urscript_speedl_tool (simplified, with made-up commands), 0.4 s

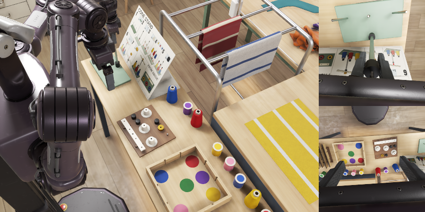R -171 707 641, 0 100 0, -48 0 88, 110. L -238 1114 1239, 0 100 0, -33 0 94, 23. Base. Camera 1327, 0 81 59, 100 0 0

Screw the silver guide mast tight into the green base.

right: speedl(in_tool([0.000, 0.000, 0.000, 0.00, 0.00, 0.00]), a=5)
right: rq_move(0)
left: speedl(in_tool([0.000, 0.000, 0.000, 0.00, 0.00, 2.19]), a=5)
left: rq_move(224)
set_base([0.000, 0.000, 0.000])
